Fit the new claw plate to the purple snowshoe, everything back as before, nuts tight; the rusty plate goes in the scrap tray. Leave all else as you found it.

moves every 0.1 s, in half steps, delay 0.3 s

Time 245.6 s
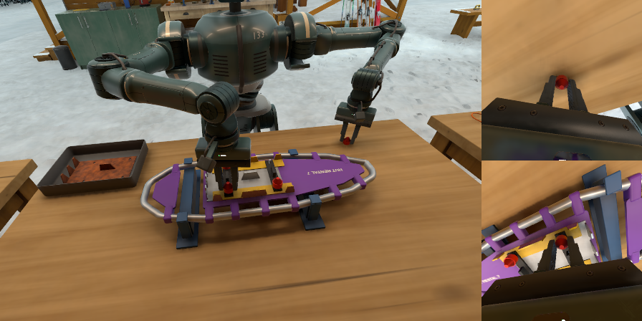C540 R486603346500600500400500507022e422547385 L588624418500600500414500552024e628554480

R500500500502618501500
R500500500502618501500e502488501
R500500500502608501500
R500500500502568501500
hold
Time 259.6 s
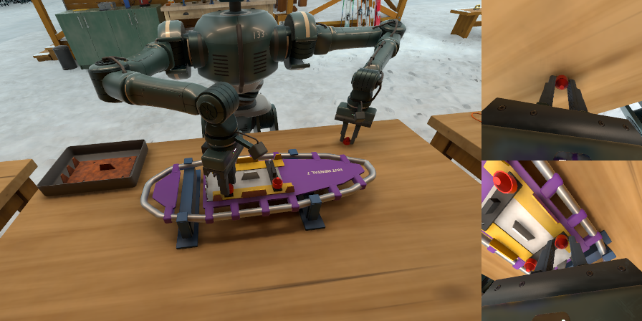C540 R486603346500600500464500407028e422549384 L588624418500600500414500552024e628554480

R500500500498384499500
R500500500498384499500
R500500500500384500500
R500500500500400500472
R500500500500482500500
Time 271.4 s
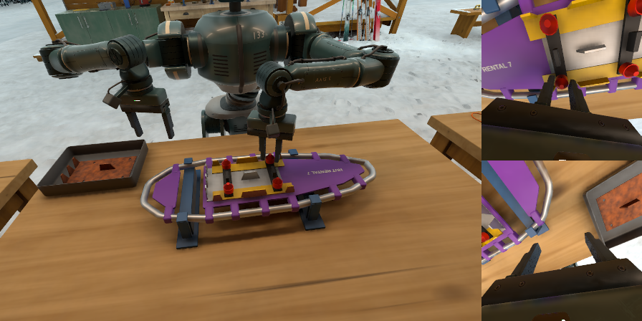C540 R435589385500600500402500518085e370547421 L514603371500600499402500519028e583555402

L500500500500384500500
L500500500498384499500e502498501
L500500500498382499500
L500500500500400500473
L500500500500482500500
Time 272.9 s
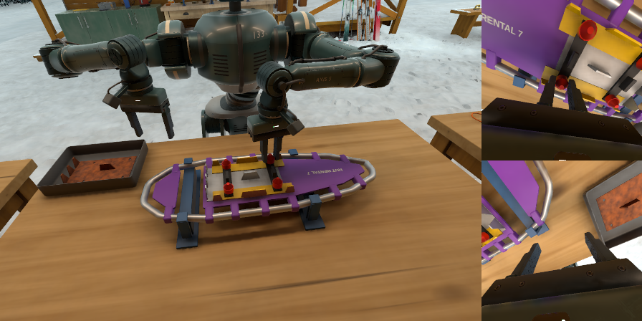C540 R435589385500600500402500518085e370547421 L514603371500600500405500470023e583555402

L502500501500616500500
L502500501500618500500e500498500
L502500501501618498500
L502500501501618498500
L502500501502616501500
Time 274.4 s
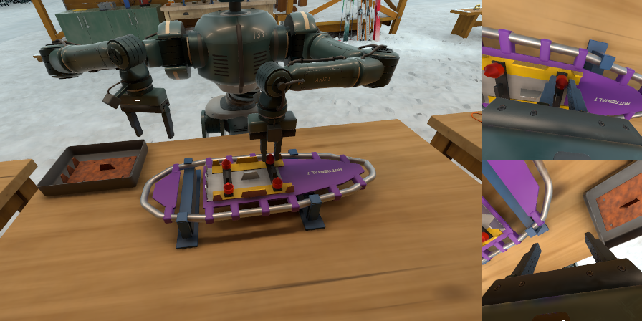C540 R435589385500600500402500519085e370547421 L514603371500600500600500497023e583555402

L500500500502568501500
L500500500502524501500
L500500500500504500500
hold
L500500500500492500510
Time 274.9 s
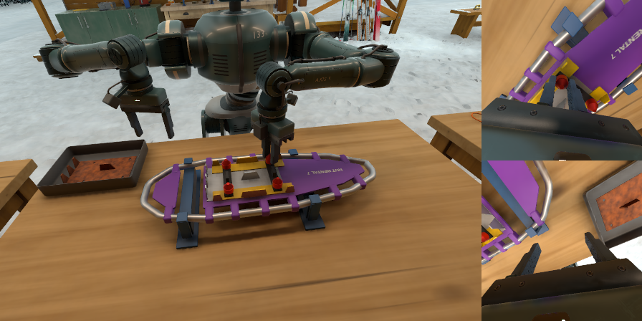C540 R435589385500600500402500518085e370547421 L514603371500600500555500416023e583554402

L500500500500454500505
L500500500500412500500
L500500500498394499500e502498501
L500500500498392499500
L500500500500392500500
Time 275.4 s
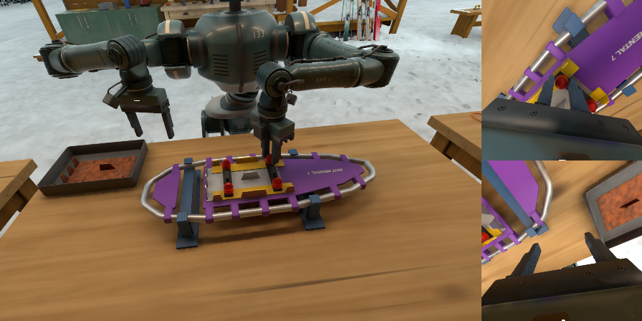C540 R435589385500600500402500518085e370547421 L514603371500600500565500424028e583555402

L500500500500392500500e502498501
L500500500500392500500
L500498500500392500500
L500500500501390498500
L494500504500392500500e499494497
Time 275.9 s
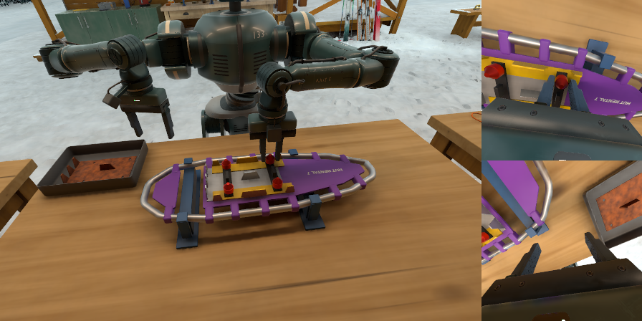C540 R435589385500600500402500519085e370547421 L515603371500600500600500507028e583555402

L492500506500392500500
L500498500500392500500
L502500501500392500500
L500500500500390500500
L500500500500390500500
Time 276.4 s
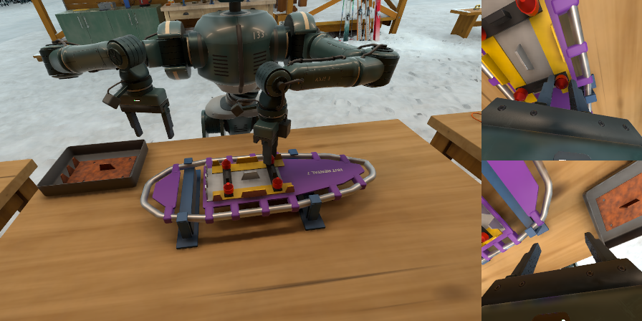C540 R434589385500600500402500519085e370547421 L514603371500600500535500594028e583554402

L500500500500392500500e502496501
L500500500500392500500
L500500500498392499500
L500500500498392499500
L500500500500390500500e502496501
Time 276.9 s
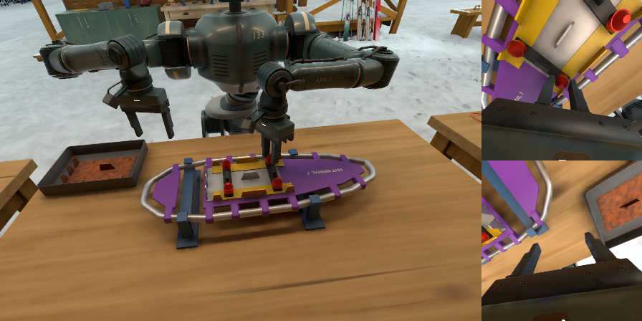C540 R435589385500600500402500519085e370547421 L514603371500600500437500578028e583555402

L500500500500390500500
L501500498500390500500
L500500500500392500500
L500500500500392500500
L497500503500392500500e502498501
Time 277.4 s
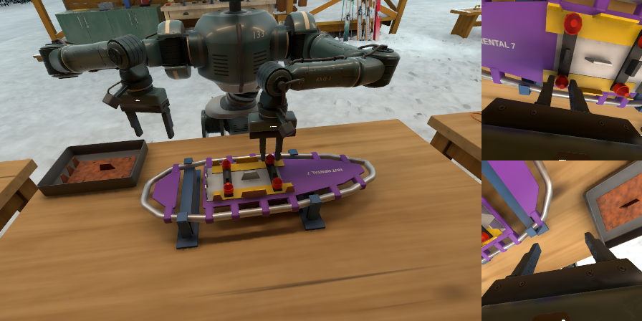C540 R435589385500600500402500518085e370547421 L514603371500600500400500495028e583554402

L500500500498392499500
L500500500498392499500
L500500500500406500472
L500500500500488500500e502496501
L500500500500572500500
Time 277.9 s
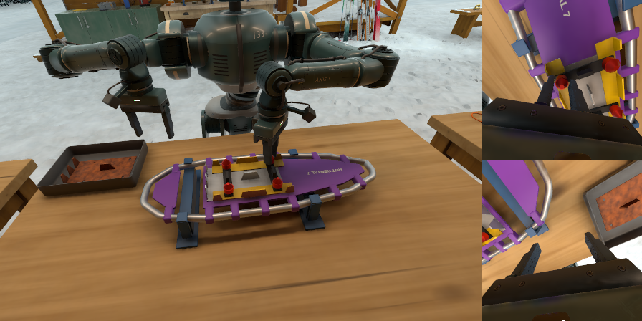C540 R435589385500600500402500518085e370547421 L515603371500600499463500407028e583555402

L500500500502610501500
L500500500502618501500
L500500500500618500500e502496501
L500500500500618500500
L499500502502616501500
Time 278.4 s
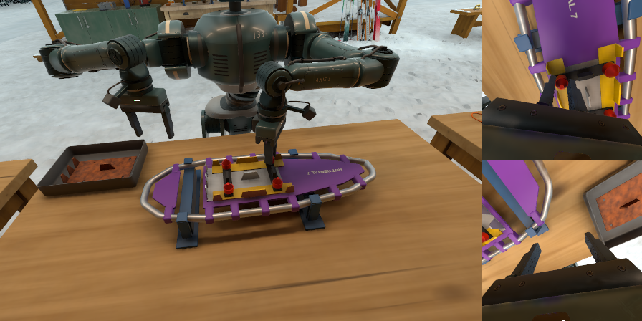C540 R435589385500600500402500519085e370547421 L515603371500600500464500407024e583555402

L499500502502616501500
L499500502502618501500e502496501
L501500503502618501500
L501500503502616501500
L502500501502616501500
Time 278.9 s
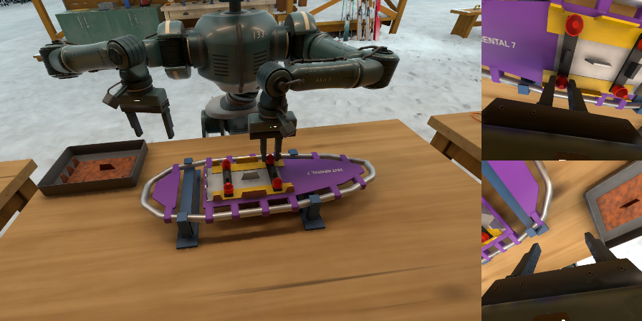C540 R435589385500600500402500519085e370547421 L514603371500600500400500492024e583555402

L502500501502616501500e502496501
L502500501502618501500
L502500501502618501500
L502500501502618501500
L502500501502616501500e502496501
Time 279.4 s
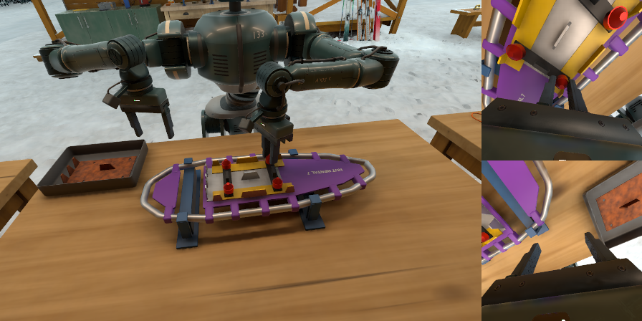C540 R435589385500600500402500518085e370547421 L514603371500600500459500591024e583555402

L502500501500616500500
L502500501500618500500
L503500499501616498500
L503500499500616500500e499492497
L503500499500618500500
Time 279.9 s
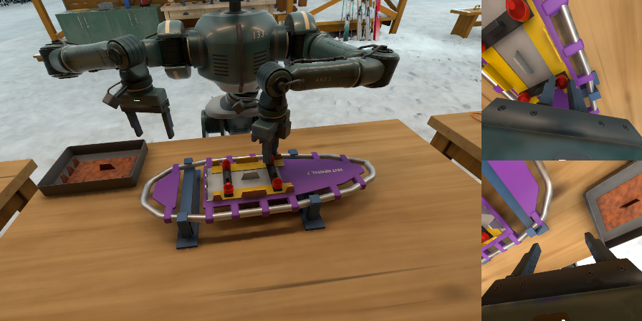C540 R435589385500600500402500518085e370547421 L514603371500600500565500576024e583555402

L503500499500618500500
L501500498500616500500
L501500498500616500500
L501500498500608500500e502494501
L500500500500568500500
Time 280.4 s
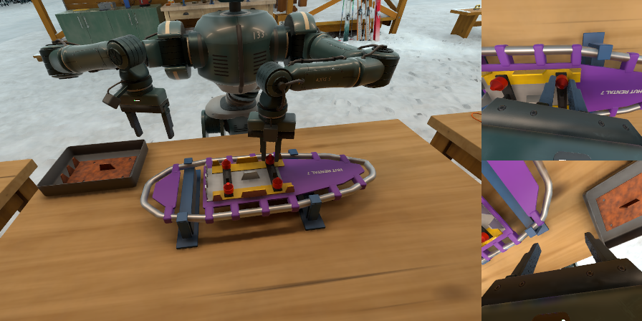C540 R435589385500600500402500519085e370547421 L514603371500600500597500474024e583554402

L500500500500524500500
hold
hold
L500500500500450500510
L500500500500400500504
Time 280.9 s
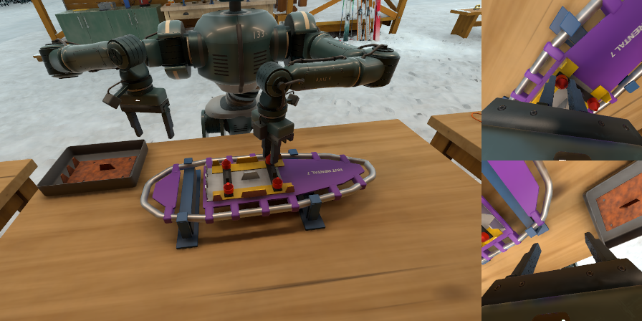C540 R435589385500600500402500518085e370547421 L515603371500600500553500415024e583554402

L500500500500384500500
L500500500500384500500e499494497
L500500500500384500500
L500498500500382500500
L500500500501382498500
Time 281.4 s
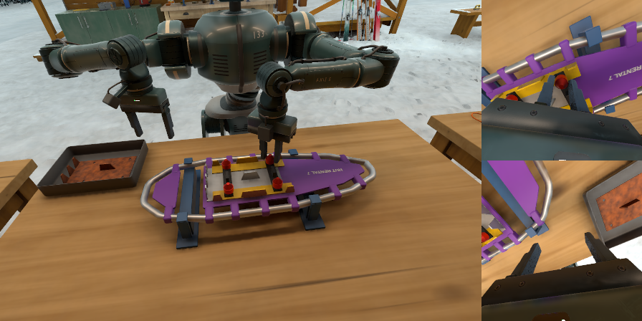C540 R435589385500600500402500518085e370547421 L515603371500600500587500450028e583555402

L500500500501384498500
L497500501500384500500
L491500508499384502500e499494497
L497500501498382499500
L500500500500384500500
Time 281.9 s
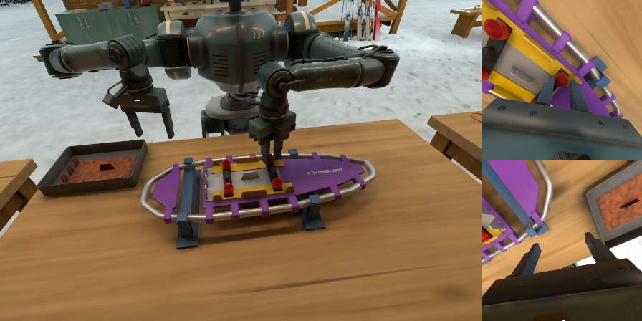C540 R435589385500600500402500518085e370547421 L516603370501600500575499566028e583555402

L500500500500384500500
L500500500500382500500
L500500500500382500500e502498501
L500500500500382500500
L500500500500384500500
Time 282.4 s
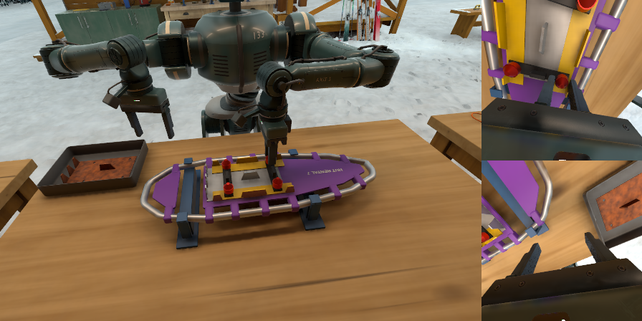C540 R435589385500600500402500518085e370547421 L514603371500600500474500597028e583555402

L500500500500384500500
L500500500500384500500e502496501
L500500500498384499500
L500498500498382499500
L500500500500382500500
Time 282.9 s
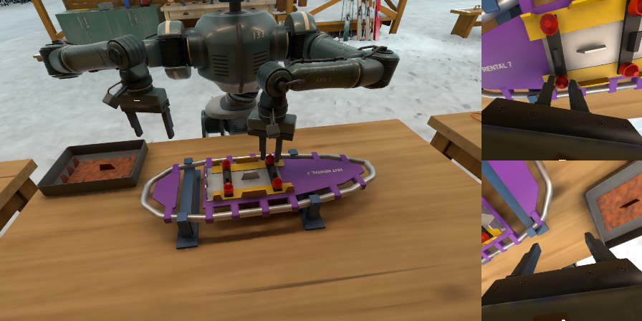C540 R435589385500600500402500518085e370547421 L514603371500600500402500519028e583555402

L500500500500384500500e502498501
L500500500500384500500
L500500500500382500500
L500500500500398500472
L500500500500482500500
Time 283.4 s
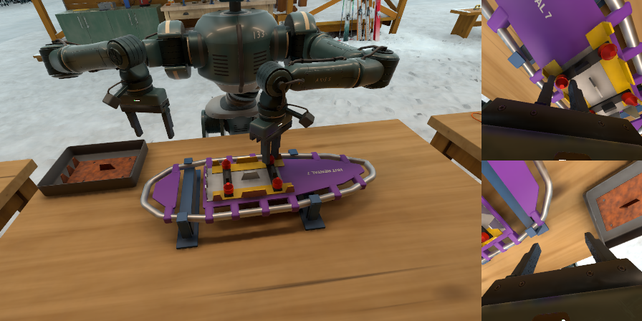C540 R435589385500600500402500518085e370547421 L515603371500600500440500420028e583555402

L500500500500572500500e502496501
L500500500500610500500
L500500500500616500500
L500500500500618500500e502496501
L500500500500618500500
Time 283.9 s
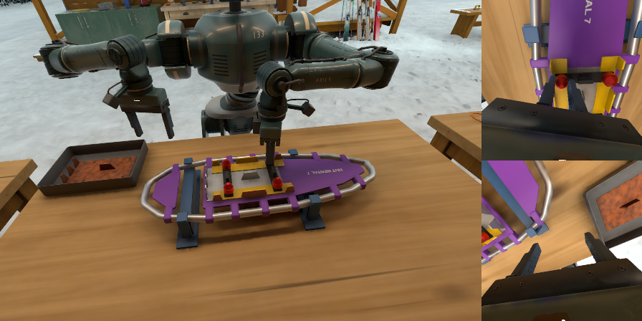C540 R435589385500600500402500518085e370547421 L514603371500600500474500403024e583555402

L500500500502616501500
L500500500502618501500
L500500500500618500500e502496501
L502500501500616500500
L502500501502616501500
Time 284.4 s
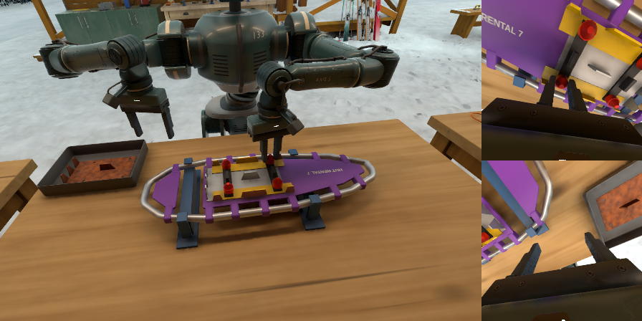C540 R435589385500600500402500519085e370547421 L514603371500600499405500470024e583555402

L502500501502618501500
L502500501502616501500e502496501
L502500501500618500500
L502500501502616501500
L502500501502618501500
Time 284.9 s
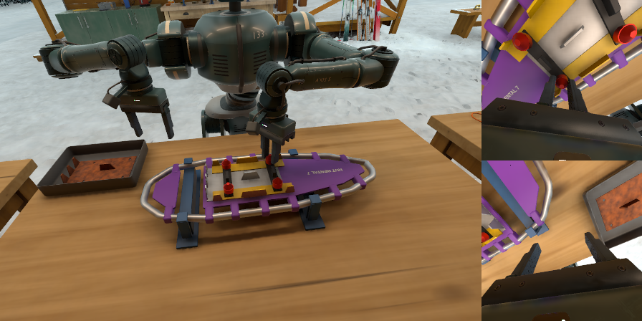C540 R435589385500600500402500519085e370547421 L514603371500600500440500580024e583555402

L502500501500618500500e502496501
L502500501500618500500
L502500501500616500500
L502500501500616500500
L502500501500618500500e502496501
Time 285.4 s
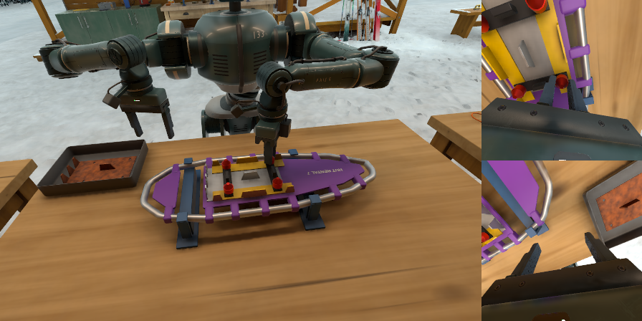C540 R435589385500600500402500518085e370547421 L514603371500600500547500588024e583555402

L502500501500618500500
L503500499500618500500
L501500498500616500500
L500500500500616500500e499492497
L500500500500608500500
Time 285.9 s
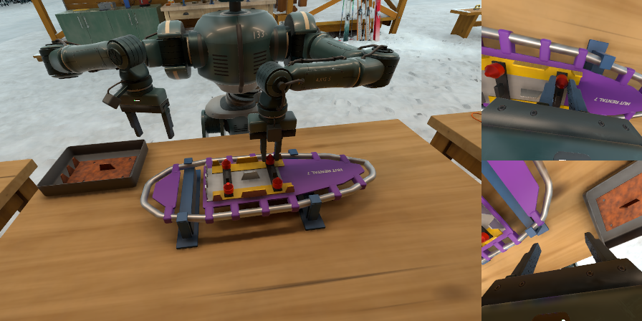C540 R435589385500600500402500518085e370547421 L514603371500600500600500507024e583555402

L500500500500568500500
hold
L500500500500504500500
hold
hold
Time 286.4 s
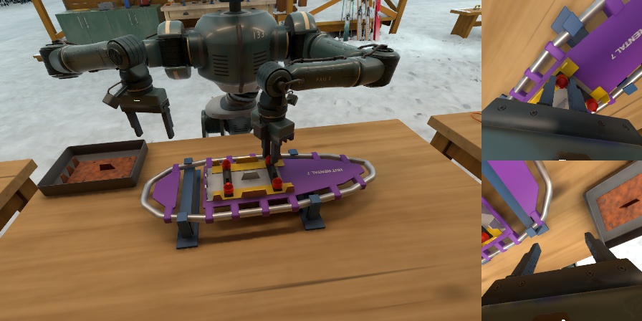C540 R435589385500600500402500518085e370547421 L514603371500600500555500416024e583554402

L500500500500452500510
L500500500500404500505
L500500500500390500500
L500500500500390500500e499494497
L500500500500388500500
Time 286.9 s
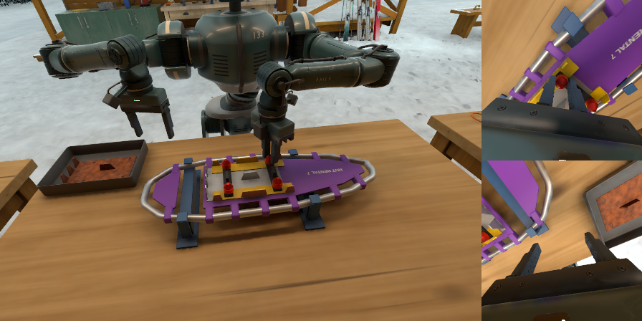C540 R435589385500600500402500518085e370547421 L514603371500600500565500424028e583554402

L500500500500388500500
L500500500501388498500
L500500500501388498500
L500500500500388500500e502498501
L494500506499390502500
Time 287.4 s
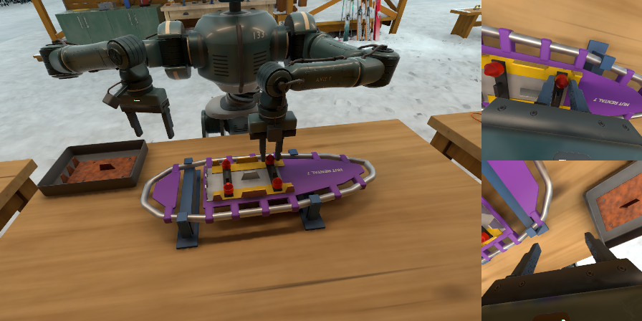C540 R435589385500600500402500518085e370547421 L514603371500600500598500520029e583554402

L488500511500390500500
L497500501500388500500
L500502500500388500500e502498501
L500500500500386500500
L500498500500388500500
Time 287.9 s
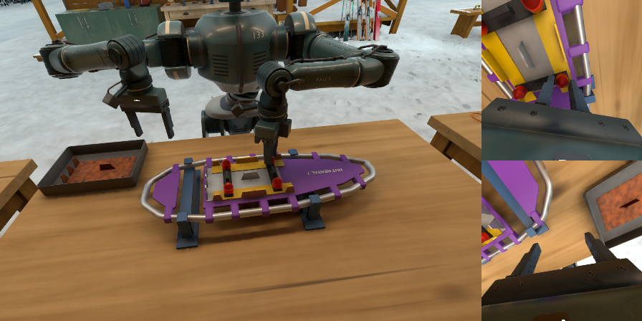C540 R435589385500600500402500519085e370547421 L514603371500600500531500595029e583555402

L500500500500388500500
L501500498500388500500e502496501
L500500500500388500500
L500500500498388499500
L500500500498390499500
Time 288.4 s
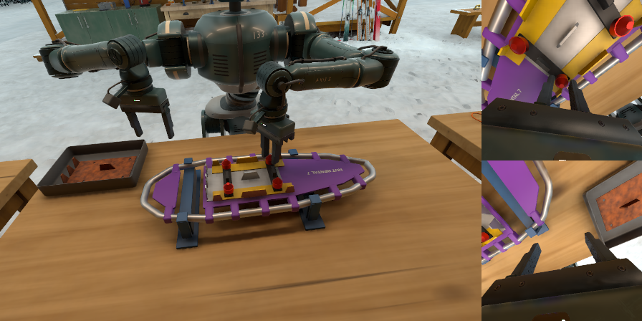C540 R435589385500600500402500518085e370547421 L514603371500600500431500572029e583555402

L500500500500390500500
L500500500500404500472e502498501
L500500500500480500500
L500500500500562500500
L500500500500600500500
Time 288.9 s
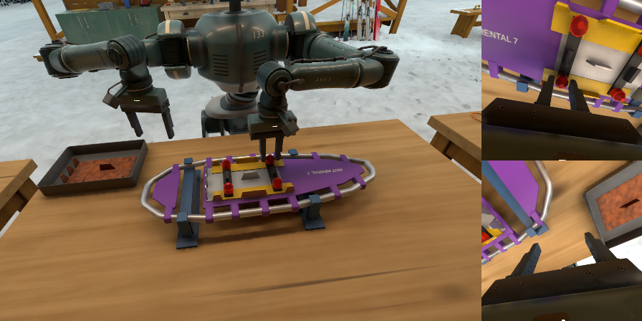C540 R435589385500600500402500518085e370547421 L514603371500600500403500475029e583555402

L500500500502606501500e502496501
L500500500502606501500
L500500500500604500500
L500500500500606500500
L500500500502606501500e502496501
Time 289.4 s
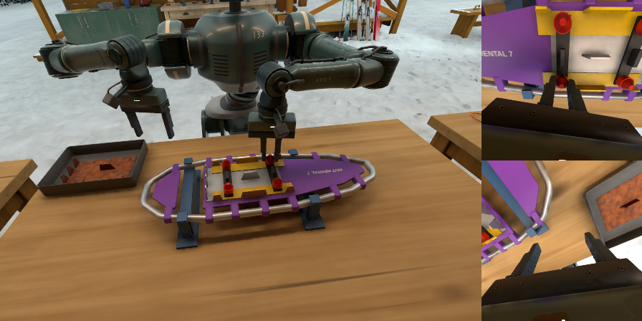C540 R435589385500600500402500519085e370547421 L514603371500600500402500519022e583555402

L500500500502604501500
L500500500502606501500
L500500500502606501500
L502500501502602501500
L502500501502580501500e504494501
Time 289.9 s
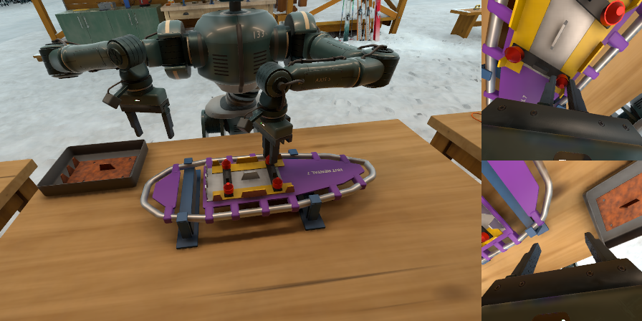C540 R435589385500600500402500518085e370547421 L514603371500600500464500593022e583554402

L502500501502558501500
L500500500500548500500
L500500500500544500500
L500500500500544500500
L502500501500546500500
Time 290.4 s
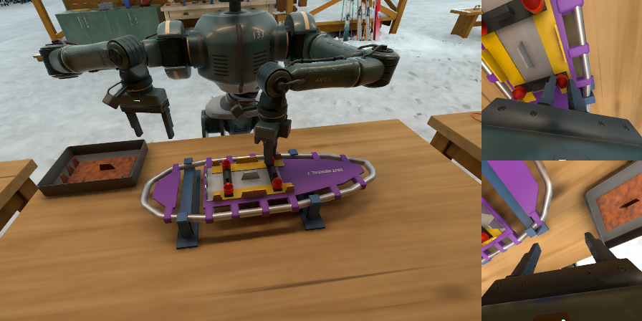C540 R435589385500600500402500519085e370547421 L514603371500600500544500590022e583554402

L502500501502546501500
L502500501502544501500
L502500501500544500500
L500500500500546500500
L502500501500548500500
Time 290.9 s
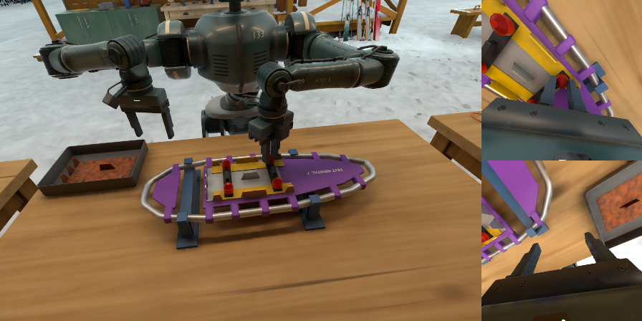C540 R435589385500600500402500519085e370547421 L514603371500600500578500563022e583555402

L502500501500544500500e501490498
L502500501501534498500
L500500500500496500500
hold
hold
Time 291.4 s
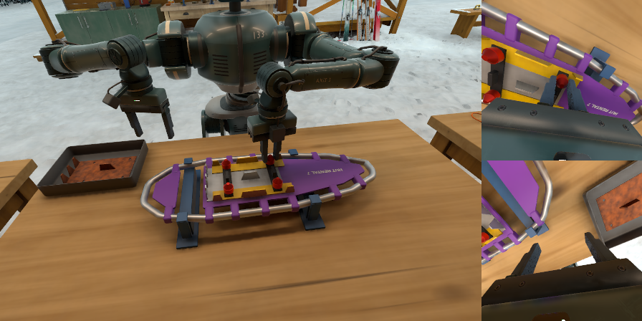C540 R435589385500600500402500518085e370547421 L514603371500600500597500526022e583554402

hold
hold
L500500500500496500510
L500500500500496500506
L500498500
L500486500
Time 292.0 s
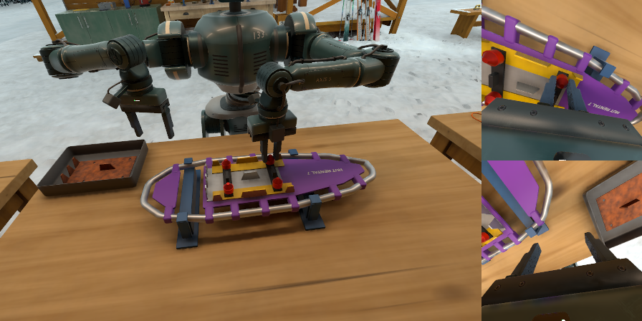C540 R435589385500600500402500518085e370547421 L514603371500600500596500526022e583554402

L500472500
L502454501
L507442504500500500540
L532442517500500500540
L565450533500500500540
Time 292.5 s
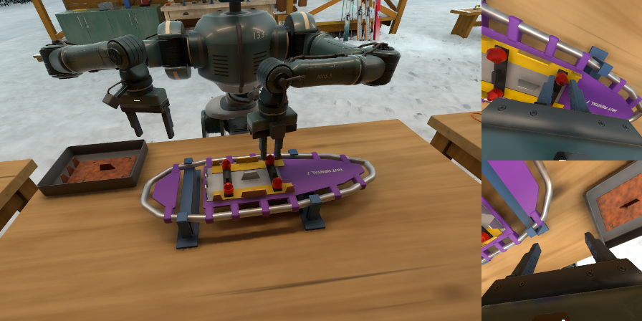C540 R435589385500600500402500518085e370547421 L514600371500600500596500528028e583553402

L588462545500500500540e578480550
L601476553501500498534e591472569
L606486557e590484579
L608492557e587500589
L608502557
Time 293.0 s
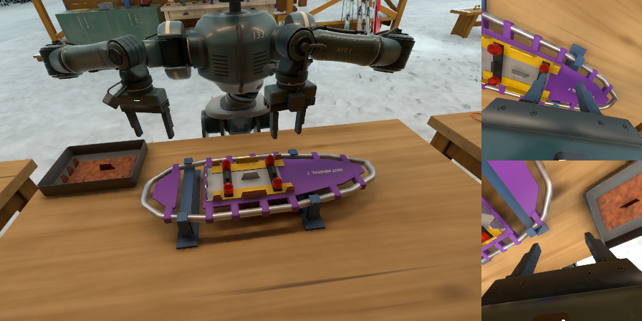C540 R435589385500600500402500518085e370547421 L527586378499600500596501528061e594546409

L604508554
L590512548
L571518540
L546520525
L525518512
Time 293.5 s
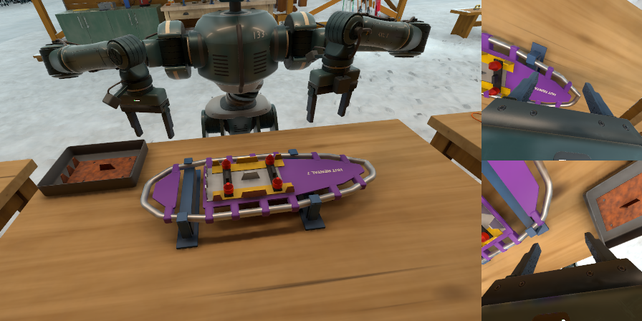C540 R435589385500600500402500518085e370547421 L557585393500600499596500528086e618547434

L510512503
hold
hold
hold
L500500500
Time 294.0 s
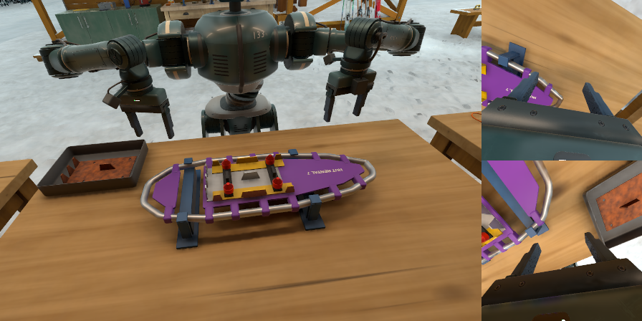C540 R435589385500600500402500519085e370547421 L569589399500600500596500528086e624550447

hold
hold
hold
hold
hold
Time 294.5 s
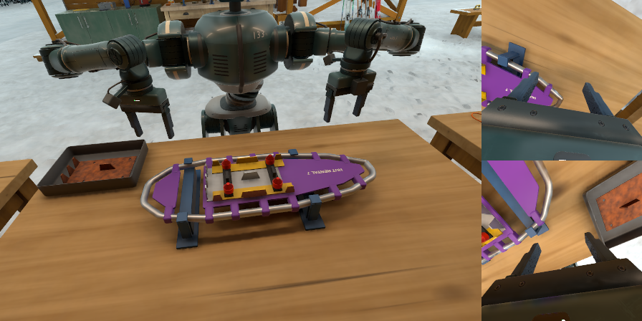C540 R435589385500600500402500518085e370547421 L568589399500600500596500528086e624550447

hold
hold
hold
hold
hold
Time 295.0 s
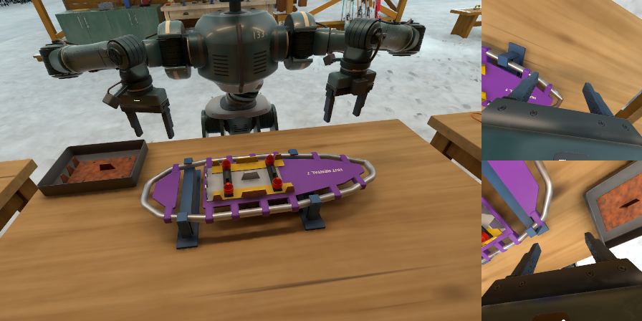C540 R435589385500600500402500518085e370547421 L568589399500600500596500528086e624550447

done
